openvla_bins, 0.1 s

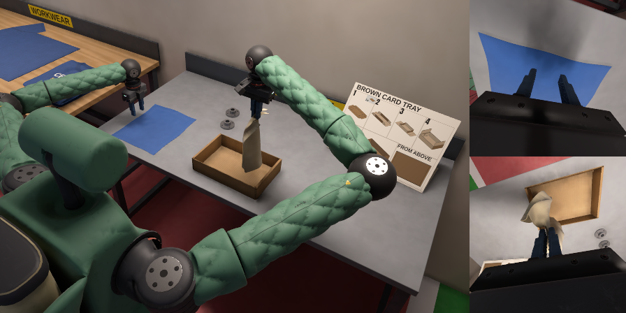R 74 -145 1312, -2 76 65, -84 -37 41, 6. L -448 -213 1743, -2 76 65, 51 -55 66, 45. Base. Camera 1054, 2 -76 -65

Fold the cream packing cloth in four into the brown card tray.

121 127 133 128 128 128 15 128 128 128 128 128 128 104 128 128 128
